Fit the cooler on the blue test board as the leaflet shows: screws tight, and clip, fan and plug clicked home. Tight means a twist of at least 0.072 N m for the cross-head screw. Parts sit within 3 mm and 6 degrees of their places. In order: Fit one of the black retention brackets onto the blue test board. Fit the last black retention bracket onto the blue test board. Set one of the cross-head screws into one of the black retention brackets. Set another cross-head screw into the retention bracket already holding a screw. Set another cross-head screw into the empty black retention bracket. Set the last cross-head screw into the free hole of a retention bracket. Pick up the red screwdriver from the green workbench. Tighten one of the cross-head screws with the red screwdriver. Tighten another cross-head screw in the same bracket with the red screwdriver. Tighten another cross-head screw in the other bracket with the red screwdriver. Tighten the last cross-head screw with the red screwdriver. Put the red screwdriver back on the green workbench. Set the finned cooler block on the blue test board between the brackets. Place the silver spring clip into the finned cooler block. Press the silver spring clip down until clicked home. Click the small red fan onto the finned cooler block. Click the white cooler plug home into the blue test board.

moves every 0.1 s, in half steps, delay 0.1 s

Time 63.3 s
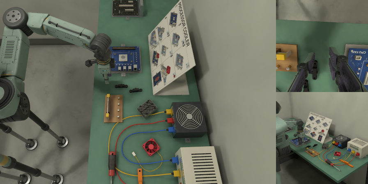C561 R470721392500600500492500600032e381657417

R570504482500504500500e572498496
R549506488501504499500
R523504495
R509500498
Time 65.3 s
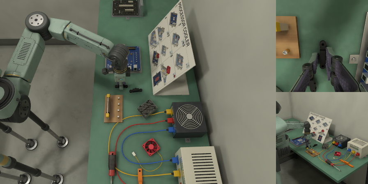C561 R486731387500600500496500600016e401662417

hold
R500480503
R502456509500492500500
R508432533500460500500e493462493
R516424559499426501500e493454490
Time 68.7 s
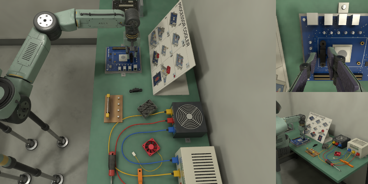C561 R499723433500600499400500497024e410658414

R503474465501600501500e499494499
R505480461500610500500e501502501
R506486459500612500500e499504501
R506490456500614500500e501506501
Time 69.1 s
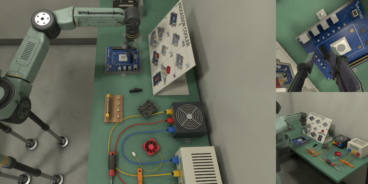C561 R499717427500600500419500558032e410656413

R505496455499612501500e504510502
R505502455499610501500e504512502
R506502454500614500500e504512502
R506502454500616500500e506510500
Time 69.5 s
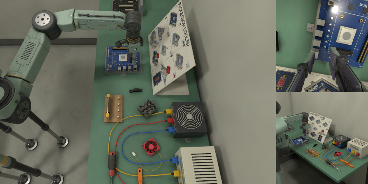C561 R501715418500600500485500599032e410658414

R505500455500612500500e508512500
R505502452500614500500e508514500
R505502455500612500500e511516501
R506502454500612500500e513512499
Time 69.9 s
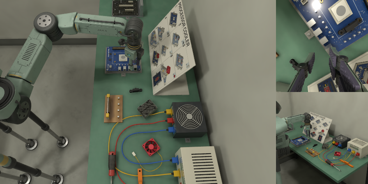C561 R502716408500600500563500578032e411660414

R505502455500612500500e514508498
R505504455500612500500e514512498
R505506455500614500500e514514498
R506508456500614500500e519514497
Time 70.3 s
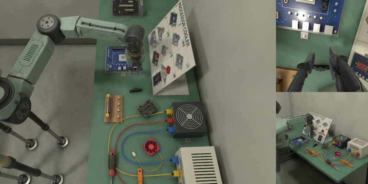C561 R503716399500600500600500509032e414663414

R505510458500612500500e519516497
R506512456500616500500e519520497
R505516458500612500500e514522498
R505518461500608500500e516518496
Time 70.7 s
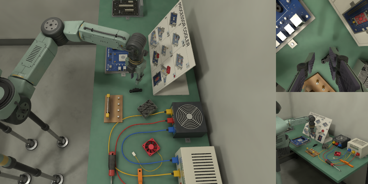C561 R504718389500600500574500433032e417666413

R503516468500590500500e513512496
R502512479500566500500
R501506489500534500500
hold
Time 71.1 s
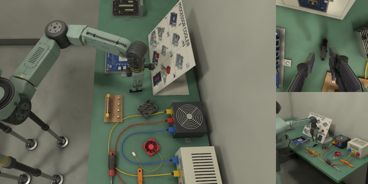C561 R505721383500600500520500402032e420669413

hold
hold
R500518500
R500536500
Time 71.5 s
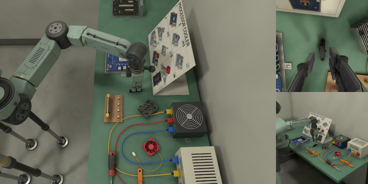C561 R505722382500600500514500401032e420669413

R500546500
R499540501
R500524500
R500508500500500500500
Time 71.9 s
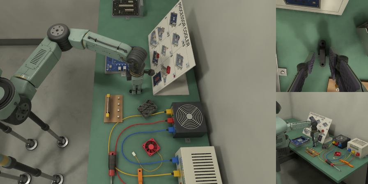C561 R505730382500600500514500401032e420674413

hold
R500500500500500500479
hold
hold
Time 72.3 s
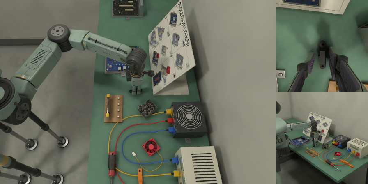C561 R505731382500600500514500401031e420675413

hold
hold
hold
hold
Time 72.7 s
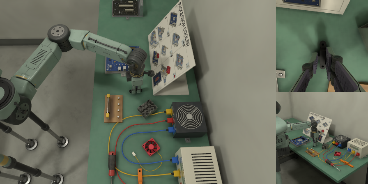C561 R505731382500600500514500401016e420675413

hold
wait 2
R499480501
R494460508500496500500e493474501
R483436529500472500500e480460505
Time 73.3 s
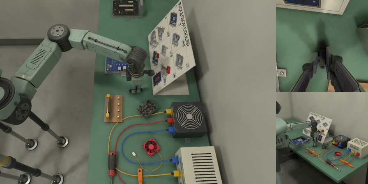C561 R505728382500600500514500401016e420674413

R469428552500444500500e458458511
R455440579500426500500e441466516
R445462594499422501500e431474517
R440482601499420501500
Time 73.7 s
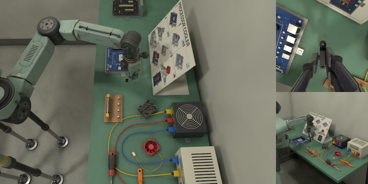C561 R498716395501600500553500415016e412666415

R439494602500422500500
R437504603501422501500e429498511
R439512602501422501500e436496507
R442524596501422501500e440506506
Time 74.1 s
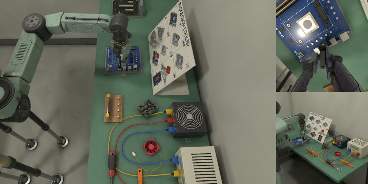C561 R485715416500600500590500457016e396665418

R449534584500430500500e450516505
R463536561500448500500e467514503
R477528537500466500500
R489516518501484501500
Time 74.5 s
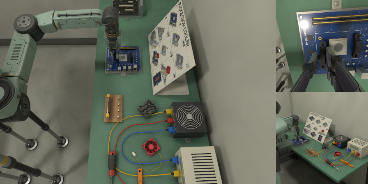C561 R475721431500600499600500500016e386667419

hold
hold
hold
hold
R501508499
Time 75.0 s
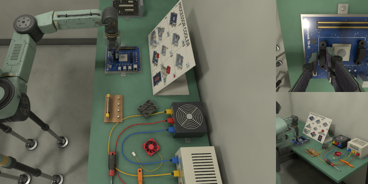C561 R474722433500600500600500504016e385668419

R501518499
R501524499
R500522500
R500514500
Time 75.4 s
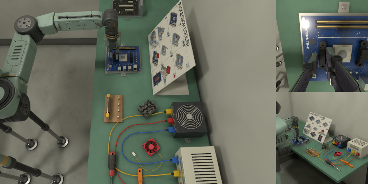C561 R475725433500600500600500504016e385670419

hold
hold
R500502500500500500510
R500502500500500500508
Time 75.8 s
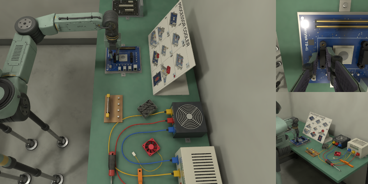C561 R475727433500600500600500504016e385671419

hold
hold
hold
hold
R499480496
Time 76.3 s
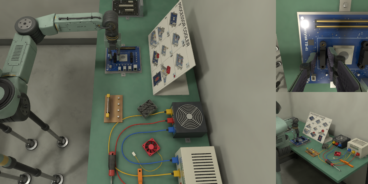C561 R475727433500600500600500504024e385671419

R501462486e497474497
R506452454
R512454416500500500494
R516468390e513478496
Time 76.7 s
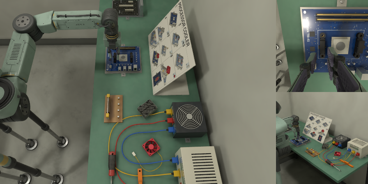C561 R475720426500600500600500504024e385667419

R515482380e519480497
R516492375e527486497
R516498375e537488496
R517502376e543492496
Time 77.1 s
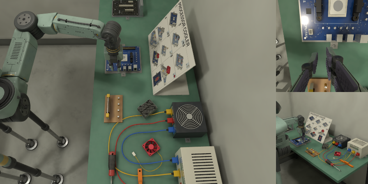C561 R479716401500600501600500504018e389663418

R517504376499502499500e553492492
R515512383e557498491
R515520394e558500490
R511522420e549504491
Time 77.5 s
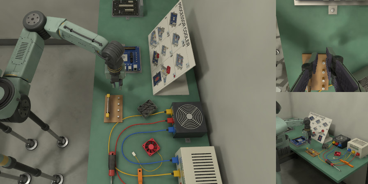C561 R482718376500600501600500504018e399661417

R507516448e530504494
R502510476
hold
R500500500499500501500
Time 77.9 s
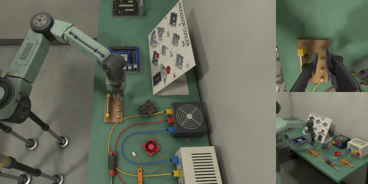C561 R483721367500600501600500504018e407661416

hold
hold
R501516501
R501532501
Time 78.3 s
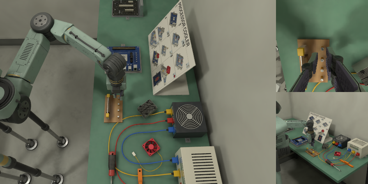C561 R483721367500600500600500504018e407661416

R500540500
R500534500
R500520500
hold
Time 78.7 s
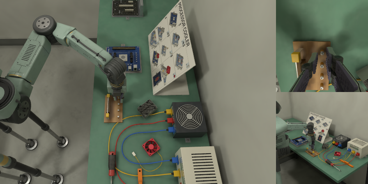C561 R483728367500600500600500503018e407666416

hold
R500500500500500500489
hold
hold
hold
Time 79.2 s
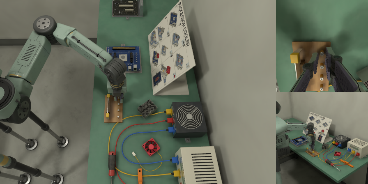C561 R483728367500600500600500503012e408666416

hold
hold
hold
hold
R500478500e500484497
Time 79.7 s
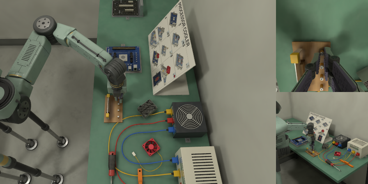C561 R483728367500600500600500503008e408666416

R501456507500502500500e494472497
R507432531500510500500e489468497
R514424560500518500500e485474498
R524436589500524500500e480486502
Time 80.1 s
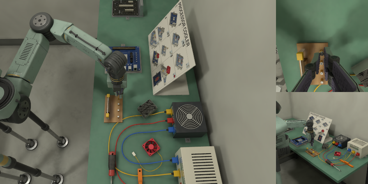C561 R484718371500600500600500499008e406662416

R528460607500526500500e484500504
R531482620500528500500e490510504
R531496623500528500500e500514503
R531508623501528499500e507514502
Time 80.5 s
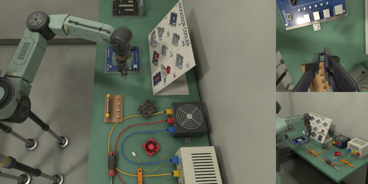C561 R490710393500600499598500480008e403661416

R530518622501528499500e514516501
R528536610503528500500
R525550596503526500500
R519550572501520499500
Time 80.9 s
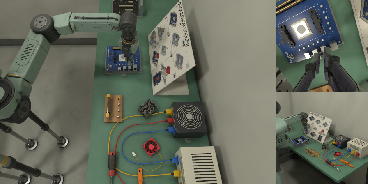C561 R496715418499600499592500461008e406665416

R512538543501512499500
R505520520
hold
hold
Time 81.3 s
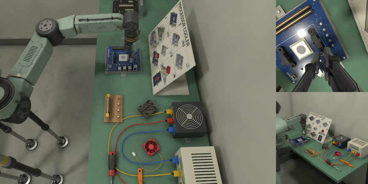C561 R498721426500600499589500454008e409670416

hold
R500502500
R500504500
R501506499
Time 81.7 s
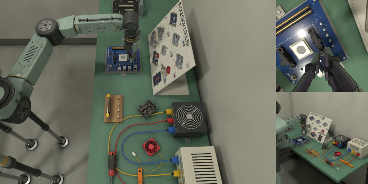C561 R498722426500600500589500454008e408670416

R501508499
R501510499
R500510500
R500512500e497496500
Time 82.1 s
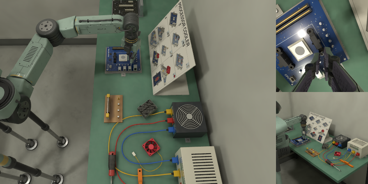C561 R498724425500600500589500454008e408671417

R499512501e497496500
R500510500e500502500
R500510500
R500510500
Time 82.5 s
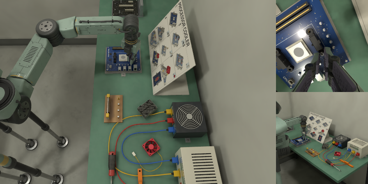C561 R498726426500600500589500454008e408671417

R500500500
hold
hold
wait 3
R500500500500500500507
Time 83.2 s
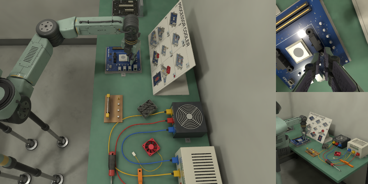C561 R498726426500600500589500454008e408671417

hold
hold
hold
hold
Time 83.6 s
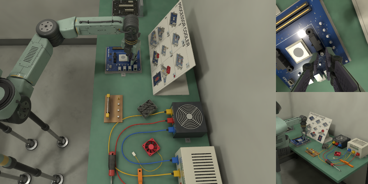C561 R498726426500600500589500454015e408671417

hold
R500480497
R499460490500500500503
R490448460500492500500
R481450423500482500500e482470501
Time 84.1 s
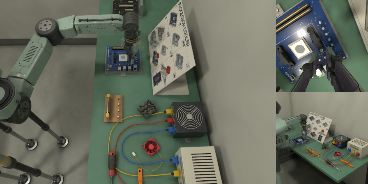C561 R498721424500600500589500455018e408669416

R475470396500476500500e477474502
R473490381500472500500e484482501
R472504374499472501500e492488500
R472508374499472501500e499492499
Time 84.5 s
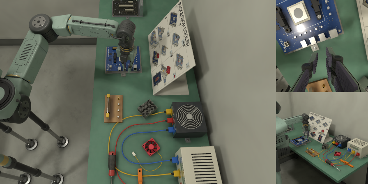C561 R493715402500600501596500471018e404665417

R472510377499472501500e509496498
R472514377499472501500e517494495
R474524380497472500500e520496495
R475530393497474500500e526498493
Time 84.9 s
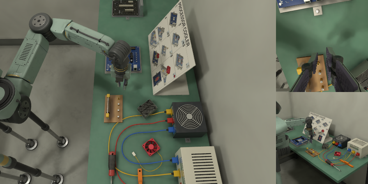C561 R487718377500600501600500491018e405663416

R481528420499482501500
R488522449499488501500
R496514471
hold
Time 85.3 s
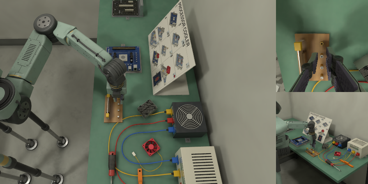C561 R484723362500600500600500503018e410663415

hold
R499500501500500500500
hold
hold
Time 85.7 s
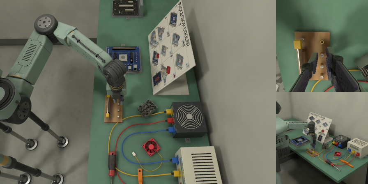C561 R483723362500600500600500503018e410663415

R500510500
R500520500
R500524500
R501522501
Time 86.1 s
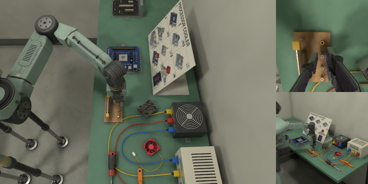C561 R483726362500600500600500503018e410664415

R500514500
hold
hold
R500500500500500500489
hold
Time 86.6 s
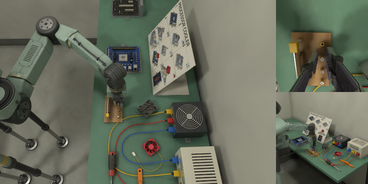C561 R483728362500600500600500503018e411666415

hold
hold
hold
hold
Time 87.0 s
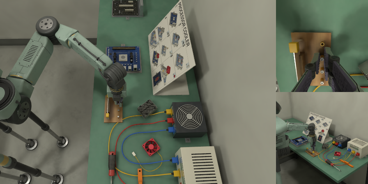C561 R483728362500600500600500503008e411666415

hold
hold
R501480501
R501460507500498500500e494474497
R506440530500494500500
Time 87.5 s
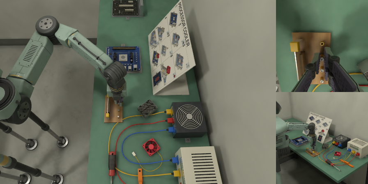C561 R484726362500600500600500503008e411665415

R509434557500488500500
R515438584500482500500
R518454600500480500500e470482503
R520472611500478500500e473488503
